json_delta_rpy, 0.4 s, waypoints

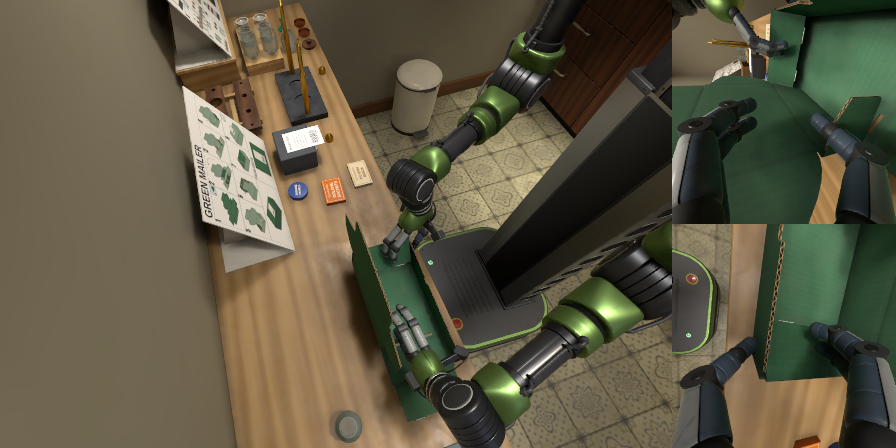R 410 2 834, 30 33 -90, 88 27 39, 60, tips 0 -38 145, 12 36 146, -12 42 146. L 493 177 893, 15 -92 -37, -5 37 -93, 60, tips 0 39 145, 12 -38 147, -12 -38 147. Base. Camera 629 297 1619, -9 -47 -88, -97 25 -4

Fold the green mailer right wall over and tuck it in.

{"right": {"position": {"x": -4.1, "y": -13.4, "z": -9.5}, "rotation": {"roll": -2.3, "pitch": -1.7, "yaw": 20.2}, "grip": 0.45, "thumb": {"thumb_x": 0.0, "thumb_y": 1.9, "thumb_z": -0.1}, "index": {"index_x": 0.0, "index_y": 0.7, "index_z": 0.0}, "middle": {"middle_x": 0.0, "middle_y": -1.7, "middle_z": 0.0}}, "left": {"position": {"x": -1.6, "y": -1.4, "z": -8.8}, "rotation": {"roll": -0.9, "pitch": 0.5, "yaw": 0.0}, "grip": 0.66, "thumb": {"thumb_x": 0.0, "thumb_y": 23.3, "thumb_z": -1.6}, "index": {"index_x": 0.0, "index_y": -0.8, "index_z": -0.1}, "middle": {"middle_x": 0.0, "middle_y": -0.8, "middle_z": -0.1}}, "base": {"forward": 0.0, "left": -0.1, "turn_left": 0.0}}
